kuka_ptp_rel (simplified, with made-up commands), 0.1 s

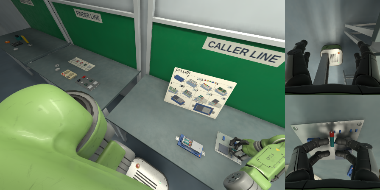R joints 30 13 39 45 147 129 -70, 520 -383 10, 1 24 -97, -100 5 0, 13, tips 18 -14 130, 18 14 130, -18 14 130, -18 -15 131. L joints 93 -21 78 53 56 -143 137, 62 596 96, 0 0 -100, 99 -11 0, 126, tips 18 74 147, 18 -74 147, -18 -74 147, -18 74 147. Torso joints 709. Base. Camera 97 40 749, 53 33 -78, 52 -85 0

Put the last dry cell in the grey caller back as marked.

R: GRIP(6.0)
R: SET_thumb({thumb_x 0.0, thumb_y 2.5, thumb_z 0.0})
R: SET_index({index_x 0.0, index_y -2.6, index_z 0.0})
R: SET_middle({middle_x 0.0, middle_y -2.6, middle_z -0.1})
R: SET_ring({ring_x 0.0, ring_y 2.6, ring_z 0.0})
